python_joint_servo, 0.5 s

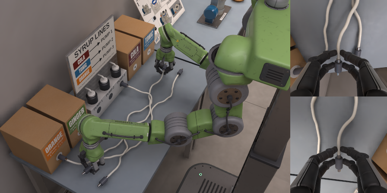R joints 2 -12 45 78 126 135 110, 480 -228 58, 6 -6 -100, 96 27 4, 3, tips 18 -8 147, 18 11 147, -18 16 146, -18 -15 146. L joints 28 -10 65 46 139 117 100, 481 423 58, 6 7 -100, -97 22 -4, 3, tips 19 9 146, 18 -11 146, -18 -15 145, -18 15 145. Torso joints 790. Base. Camera -29 907 1198, 33 -59 -74, -88 -48 0
right.servo_j([0.043, -0.216, 0.781, 1.355, 2.198, 2.363, 1.929])
right.gripper.move(0.003)
right.move_thumb(0.018, -0.008, 0.147)
right.move_index(0.018, 0.011, 0.147)
right.move_middle(-0.018, 0.016, 0.146)
right.move_ring(-0.018, -0.015, 0.146)
left.servo_j([0.495, -0.178, 1.129, 0.796, 2.428, 2.037, 1.739])
left.gripper.move(0.003)
left.move_thumb(0.019, 0.009, 0.146)
left.move_index(0.018, -0.011, 0.146)
left.move_middle(-0.018, -0.015, 0.145)
left.move_ring(-0.018, 0.015, 0.145)
torso.move(0.790)
base.move(0.000, 0.000, 0.000)

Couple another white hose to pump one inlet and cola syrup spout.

right.servo_j([0.019, -0.308, 0.774, 1.521, 2.380, 2.124, 1.620])
right.gripper.move(0.000)
right.move_thumb(0.018, 0.025, 0.125)
right.move_index(0.018, -0.033, 0.114)
right.move_middle(-0.018, -0.028, 0.117)
right.move_ring(-0.018, 0.027, 0.118)
left.servo_j([0.300, -0.485, 1.205, 1.113, 2.564, 1.854, 1.527])
left.gripper.move(0.000)
left.move_thumb(0.019, -0.023, 0.125)
left.move_index(0.018, 0.034, 0.114)
left.move_middle(-0.018, 0.025, 0.119)
left.move_ring(-0.018, -0.026, 0.118)
